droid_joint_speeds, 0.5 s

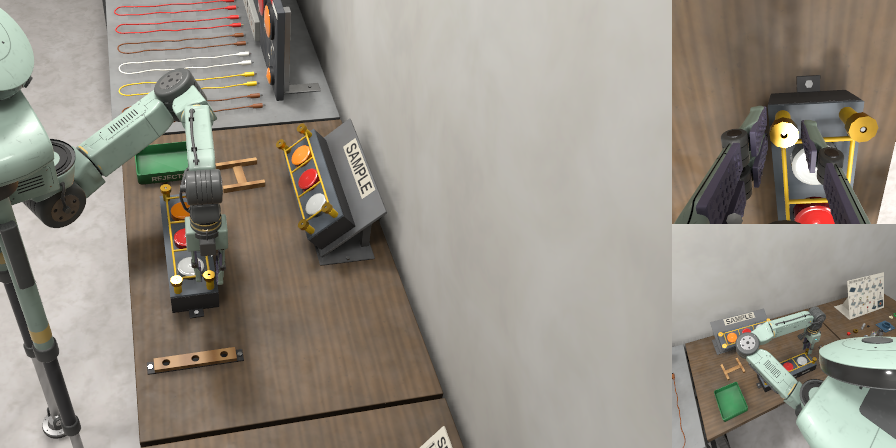R joints -11 110 73 121 -116 -93 0, 445 -310 103, -1 0 -100, -91 40 1, 31. Torso joints 614. Base. Camera -49 -1414 1423, 43 58 -70, 83 -55 6

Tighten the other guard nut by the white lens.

[0.01, 0.01, 0.01, 0.00, 0.00, 0.00, -2.25, 0.74, -0.001, 0.000, 0.000, 0.000]
